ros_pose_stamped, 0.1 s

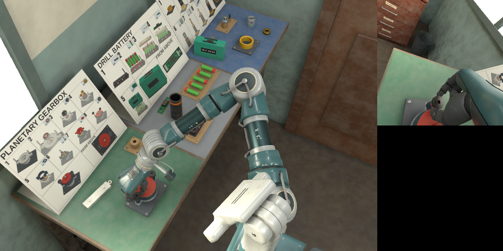R 475 -102 87, 1 0 -100, 43 90 1, 14, tips 15 27 125, 15 66 126, 7 45 62, -10 43 56, -22 42 50. Base. Camera 38 311 1265, 29 -51 -81, -88 -47 -2
pose: {position: {x: 0.4753, y: -0.1019, z: 0.0869}, orientation: {x: 0.221, y: 0.975, z: 0.003, w: 0.002}}
gripper: {position: 0.0136}
thumb: {thumb_x: 0.0149, thumb_y: 0.0269, thumb_z: 0.1245}
index: {index_x: 0.0150, index_y: 0.0656, index_z: 0.1260}
middle: {middle_x: 0.0065, middle_y: 0.0454, middle_z: 0.0622}
ring: {ring_x: -0.0098, ring_y: 0.0432, ring_z: 0.0560}
little: {little_x: -0.0222, little_y: 0.0422, little_z: 0.0504}
base: {forward: 0.0000, left: 0.0000, turn_left: 0.000}

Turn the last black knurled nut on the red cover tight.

pose: {position: {x: 0.4758, y: -0.1021, z: 0.0865}, orientation: {x: 0.208, y: 0.978, z: 0.003, w: 0.002}}
gripper: {position: 0.0159}
thumb: {thumb_x: 0.0149, thumb_y: 0.0249, thumb_z: 0.1235}
index: {index_x: 0.0150, index_y: 0.0676, index_z: 0.1250}
middle: {middle_x: 0.0065, middle_y: 0.0456, middle_z: 0.0620}
ring: {ring_x: -0.0107, ring_y: 0.0430, ring_z: 0.0551}
little: {little_x: -0.0220, little_y: 0.0425, little_z: 0.0501}
base: {forward: 0.0000, left: -0.0001, turn_left: 0.000}
